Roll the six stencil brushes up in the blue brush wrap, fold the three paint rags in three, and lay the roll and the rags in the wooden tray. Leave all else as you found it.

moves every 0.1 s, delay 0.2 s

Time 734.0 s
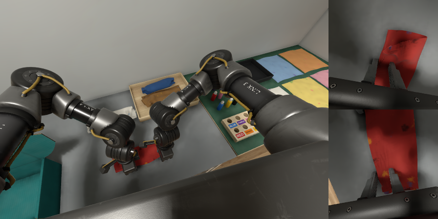C555 R494665301487599495464500593024e544573343 L462665289498600500463500593026e415566313 E486555

L499500502500500500497
R499500502500500500497
L500501502500500500497
R499501502500500500497
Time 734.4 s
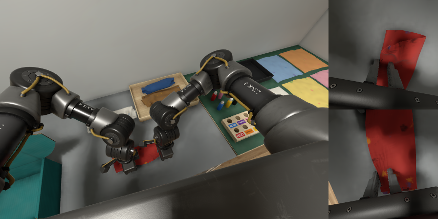C555 R494665301487599495464500593018e545573343 L462665290498600500463500593020e415566313 E486555

L499500501500500500497
R500500501500500500497 L499500501
R499500502 L499501502500500500497
R499501502500500500497 L499501502
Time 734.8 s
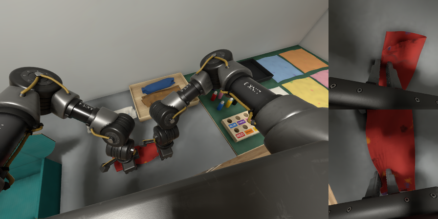C555 R494665302487599495464500593012e545573343 L462665290498600500463500593015e414566313 E486555

L499500502500500500497
R500501501500500500497
L499501502500500500497
R499500502
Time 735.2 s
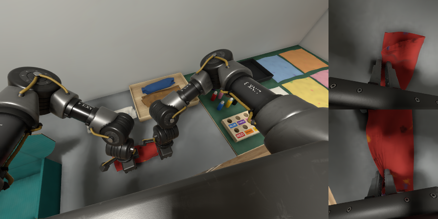C555 R494665303487599496464500593003e545572343 L461665291498600500463500593010e414566313 E486555

L499502502
R499501502 L499502502
R500501502 L499502502
hold
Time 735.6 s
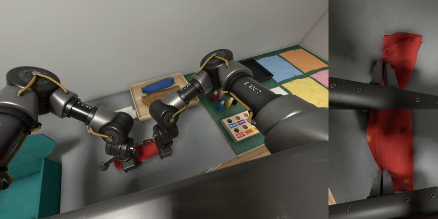C555 R493665303487599496464499593003e545572343 L461665292498600500463500593006e414565313 E486555

L500502500500500500497
hold
hold
L500502500
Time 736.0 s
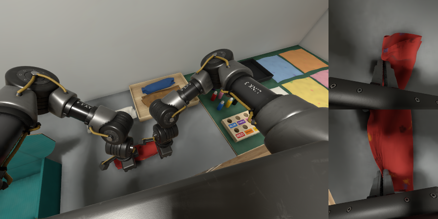C555 R493665304487599495464500593003e545572343 L461665292498600500463500593005e413565313 E486555

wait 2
R500500500500500500497 L500502500500500500505
hold
R500498501 L500499500
R499495502500500500505 L499496501500501500500
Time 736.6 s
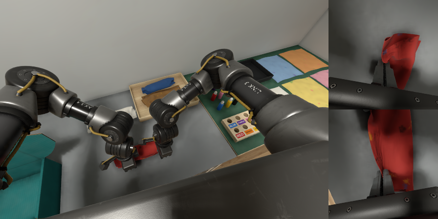C555 R493665303487599495464500593002e545572343 L461665292498600500463500593003e414565313 E486555

R499491502501501500500 L499493502
R499489502 L499489502501501501500
R499486503502502501500 L499486503502501501500e505483504
R499484505502502501500 L499484504502502501500
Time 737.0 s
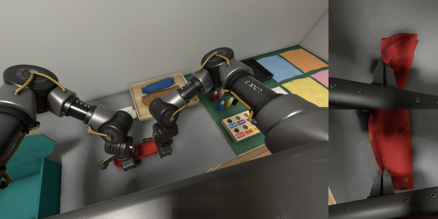C555 R493663304487599496464499593002e545570343 L461663292498600500464499593003e413563313 E486555

R499481506502501501500 L499481506503502501500
R499480508503501501500 L500480508503501501500
R499479510503501501500 L500479510503501500500
R500479511503500501500 L500479512503500500500
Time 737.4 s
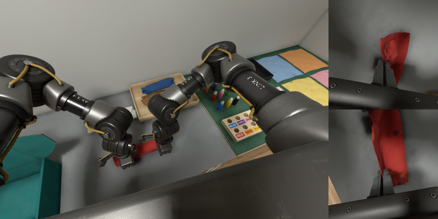C555 R493656306486599499466496594002e544564345 L460656294497600504466496594003e415555315 E486555

R501478513503500501500 L500478512504500501500
R502479514504500501500 L502479513504500501500
R504481515504500501500 L504481515504500501500
R505482516504500501500 L506482516504500501500
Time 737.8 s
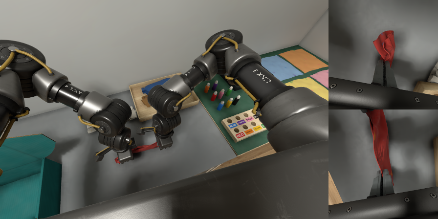C555 R493647311484599504467491594002e546556346 L461648299497600509467491594003e416547315 E486555

R506483517504500501500 L507483517504500501500
R508485517504499501500 L507485517504499501500
R508486516504499501500e513484502 L507486516504499500500
R507488515503500500500e511485501 L507487515504500500500
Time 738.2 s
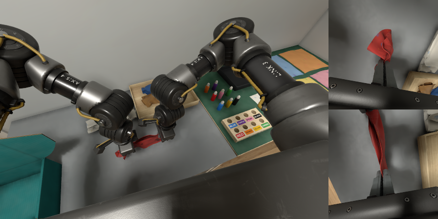C555 R495640317483598509467485593002e551549347 L463641306495599514467486593003e419540315 E486555

R506489513503500500500e509487500 L506489512503500501500
R505491511503500500500 L505491510503500501500
R504493509 L504493508
R503492508502499500500 L504492508502499500500
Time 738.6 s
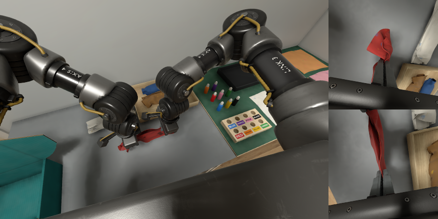C555 R498636323482597513466481592002e555545347 L466636311494598518466481592003e421536315 E486555

hold
R501499502
L500500500
hold
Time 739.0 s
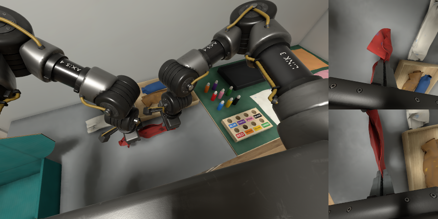C555 R499633325482597515465479591002e557542347 L467633314494598520465479591003e422534315 E486555

hold
hold
hold
hold
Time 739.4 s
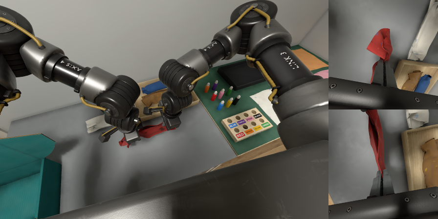C555 R499633326482597515465479591002e557542347 L467633314494598520465479591003e422534315 E486555

hold
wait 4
R502498504501500501500 L502498504
R504497510 L504497510501500500500
R507496516502500501500 L507496515502500500500
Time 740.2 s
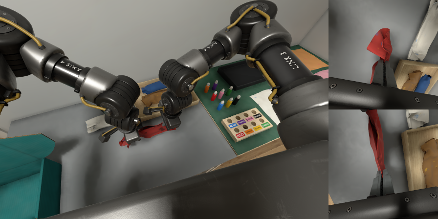C555 R499633326482597515465479591002e558542347 L467633314494598520465479591003e422534315 E486555

R509495519503500501500 L510495519503500501500e509494501
R511494524504500501500 L512494524504500501500e511493501
R513493528504500501500 L513493527505500501500e513492500
R515493532504500501500 L515492531505500500500
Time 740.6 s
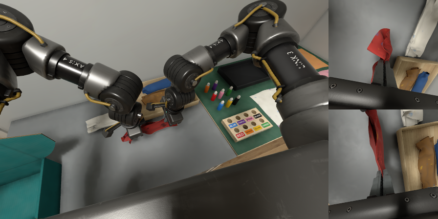C555 R502632332480596518465476591002e565542347 L470632320494597523465476591003e425532315 E486555

R517491536505499501500 L516490535506500501500
R517490538506499501500 L517490538506500501500
R516491540506500502500e531495494 L516492539506500501500
R513494541507500502500 L512494541507500501500
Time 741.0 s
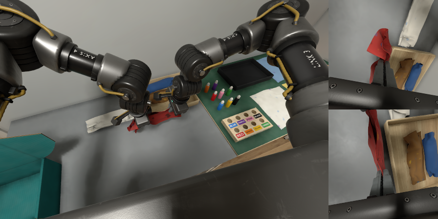C555 R508628346479595524465470589002e578540346 L476628333493595530466470589003e431530315 E486555

R509497543507500502500 L508496543508500501500
R506499543507501501500 L506499544508500501500
R505500544507501501500 L505500544508500501500
R504500545508501502500 L504500544508501502500e515504500
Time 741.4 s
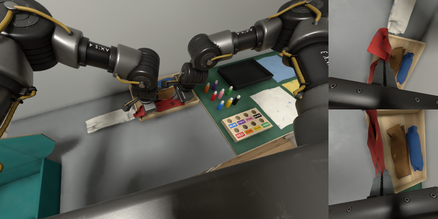C555 R513626362477592532466461586002e586541344 L481626350491592538466461586003e436531316 E486555

R505500544508501502500 L504500544508501502500
R505500544508501502500 L504499545508501502500
R504500544508500502500e503505499 L503501544507501502500e511520502
R499503543507500502500 L499503543507501502500e509523502
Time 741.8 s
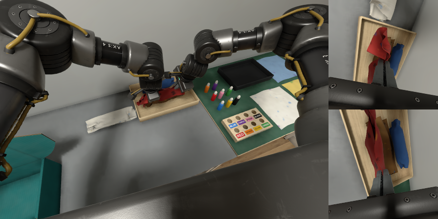C555 R515626380476588541468453582002e589544343 L483626367490588547468452582003e443534316 E486555

R494506541505500502500 L493506541506500501500e505527503
R490508537504500502500 L490508538505500501500e505525502
R489507534504500501500 L489508535504500501500e505524501
R490506530504500501500 L490507531504500502500e507522500
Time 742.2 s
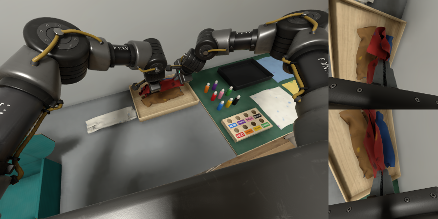C555 R514628397473584548469445578002e586547344 L482628385488583554469445578003e446544316 E486555

R491506527504500501500 L491507528504500501500
R493505524503501502500 L492506524503500501500
R493505521502500501500 L493506521503500501500e512518498
R495504518502500501500 L494505518e512517497
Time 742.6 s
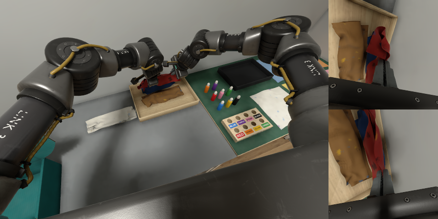C555 R511631410472581552470441575002e580551345 L479631397487581558470441575003e450552316 E486555

R495502515502500501500 L495504515502500501500
R496502511 L496502512
R497502508502500500500 L497502508
L499500504501500500500
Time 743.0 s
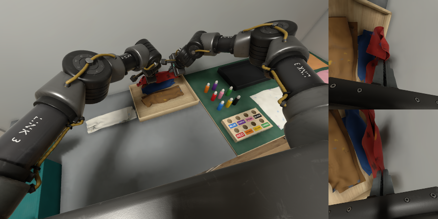C555 R509633417471579554471439574002e576554346 L477633404486579560471439574003e455558314 E486555

hold
L500500500
hold
hold
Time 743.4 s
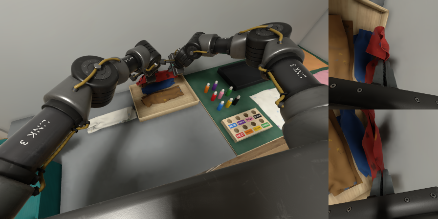C555 R508633418471578555471438573002e575554346 L476633406486579560471438573003e456559314 E486555

hold
hold
R500500500
hold
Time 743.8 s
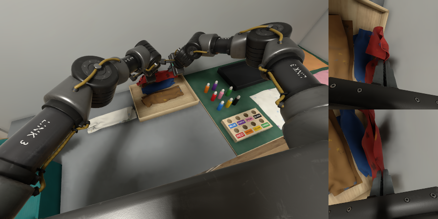C555 R508633418471578555471438573002e575554346 L476633406486579560471438573003e456559314 E486555

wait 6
R500503500 L500504500
R500508500 L500508499
R500513499 L500513499
R501516498 L500515499
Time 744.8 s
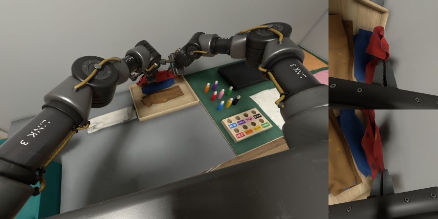C555 R508634418471578555471438573002e574555346 L476634406486579560471439573003e457560314 E486555

R503518494499500500500 L502518494
R504516489 L505516489500500500500
R506513484499500500500 L506513484499500500500
R507511481498500499500 L507510481498500499500e486503504
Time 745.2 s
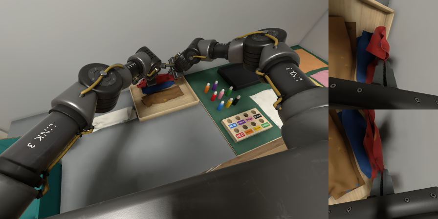C555 R509640417471579554471439573002e575559346 L477641404486579560471439573003e456564313 E486555

R508509481497500499500 L507509481497500499500
R508509481497500499500e508498499 L507510481497500499500
R507510482497500499500e507498499 L507510481497500499500
R507511482496500498500e505500499 L508511481496500498500
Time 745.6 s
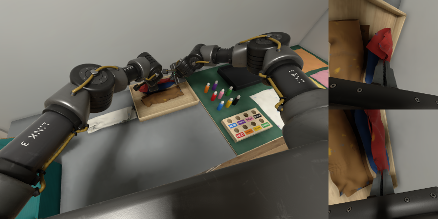C555 R512645410472581552470441575002e580560345 L480645397486580558470441575003e451564314 E486555

R507512483496500498500 L506512484495500498500
R505512486496500498500 L505513487495500498500
R504512489496500498500 L504512489496500499500
R503510491497500499500 L504510490497500499500
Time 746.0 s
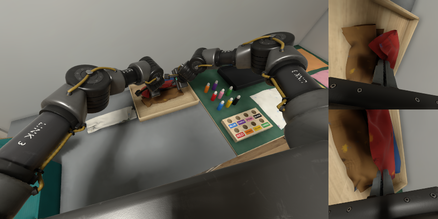C555 R514649403474584548469445578002e582560344 L482649390488584553469446578003e450566314 E486555

R503508493497500499500 L503508492498500499500
R503506494 L502506494498500499500
hold
hold
